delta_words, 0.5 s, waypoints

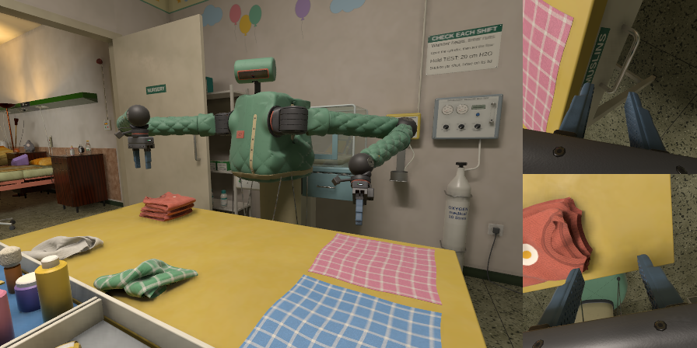R -505 130 1113, 0 100 0, -87 0 50, 59. L 322 300 855, -20 83 -52, 30 56 77, 35. Base. Camera 1143, 0 16 99, 100 2 0

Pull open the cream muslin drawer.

R near 1 L left 4 down 69 near 14 tipnear 5 cw 8 tipleft 3
